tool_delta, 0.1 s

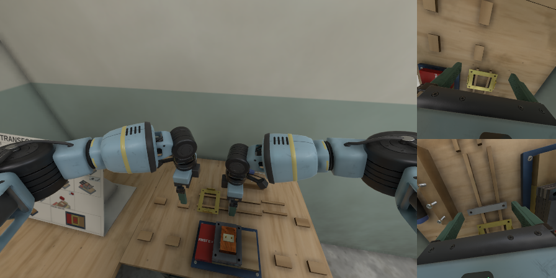R 91 523 306, 1 100 0, -15 0 -99, 106. L -74 473 323, 0 100 0, 16 0 99, 106. Head 0 38. Camera 564, 0 62 79, 100 0 0

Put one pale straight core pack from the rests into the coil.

R500500513500500500500 L500500500
